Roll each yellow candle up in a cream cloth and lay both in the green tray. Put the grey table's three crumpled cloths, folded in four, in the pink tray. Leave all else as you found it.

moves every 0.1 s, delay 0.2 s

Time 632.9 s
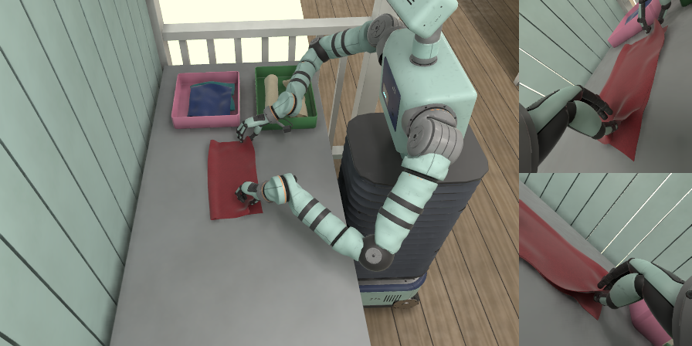C550 R486763508461590482410459490016t513526604i518555606m504555605e557723585 L490762440484598511586519452020t513477604i517444605m504444605e573733377

Ri500499500
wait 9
R502498500 L501498500
R504497501 L502496500
R505496501 L503494500
R506495500 L504493499500500501500
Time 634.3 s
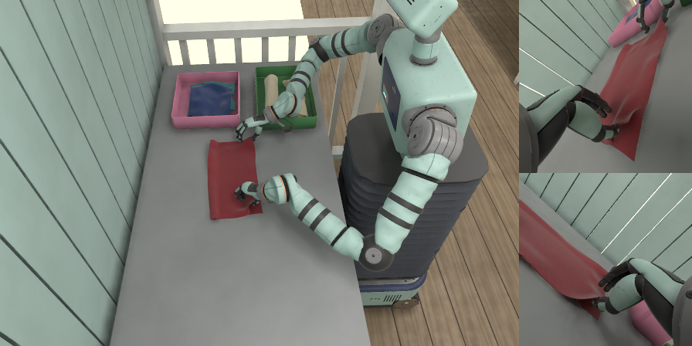C550 R486763508461590482410459490020t513523604i518555605m504556605e557723585 L490762440485598511586519452024t513479604i517442605m504443605e573733377

R507493500501499500500 L505492499
R507491501502498500500 L505491498501499502500
R507489500502497500500 L505489497
R507486500502497499500 L505487497501499502500
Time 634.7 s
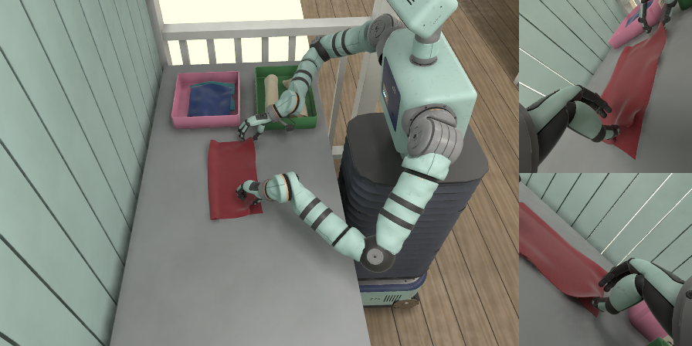C550 R489761508461590483410459488020t513523604i518555605m504556605e558722586 L492759440483598511586520453024t513479604i517442605m504443605e574732375

R508483500503497499500 L505485497502499502500
R508483500503498499500 L505486496502499502500
R506486500502498499500e495490503 L505488497
R504491500e496492502 L503492499
